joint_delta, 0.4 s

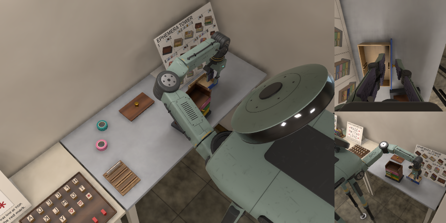R joints 5 104 93 90 -104 -87 -1, 578 -429 869, 0 0 -100, -100 5 0, 23. Torso joints 620. Base. Camera 56 503 2005, 39 -44 -81, -74 -67 0

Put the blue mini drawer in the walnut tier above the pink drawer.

R498475513508522518496500 B500500500
